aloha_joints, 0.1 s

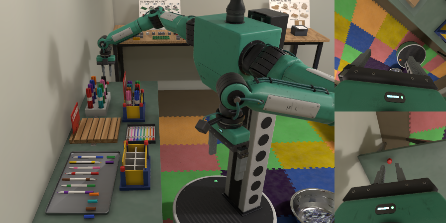R joints 87 90 -117 62 -75 64 -97, 371 -838 67, 0 0 -100, -92 40 0, 30. L joints 131 89 -118 113 96 -102 25, 437 514 321, 0 0 -100, 0 -100 0, 110. Torso joints 654. Base. Camera 879 1067 850, -39 -79 -48, -90 44 0
[2.292, 1.545, -2.065, 1.973, 1.678, -1.772, 0.433, 1.00, 1.525, 1.565, -2.036, 1.088, -1.315, 1.121, -1.695, 0.27, 0.654, 0.000, 0.000, 0.000]

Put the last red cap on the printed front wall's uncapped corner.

[2.293, 1.546, -2.065, 1.973, 1.678, -1.773, 0.433, 1.00, 1.474, 1.533, -2.063, 1.056, -1.258, 1.059, -1.717, 0.27, 0.655, 0.000, 0.000, 0.000]
